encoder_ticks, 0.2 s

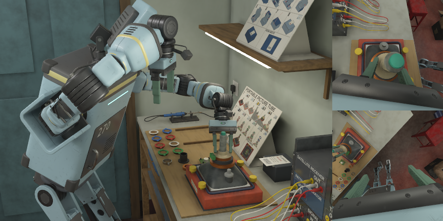R joints 148 37 -84 96 -56 113 -112, 403 -182 526, 0 0 -100, 0 -100 0, 110. L joints 86 54 -70 104 -87 62 -30, 517 181 185, 16 -56 -81, -96 -29 1, 50. Torso joints 451. Base. Camera 844 -1352 926, -33 88 -34, 94 34 -2
3731,2470,1089,3140,1415,3329,768,110,3032,2657,1252,3229,1059,2749,1710,50,451,0,0,2048

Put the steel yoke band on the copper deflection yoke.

3732,2470,1089,3141,1415,3329,769,110,3040,2677,1263,3243,1075,2763,1708,50,451,0,0,2048
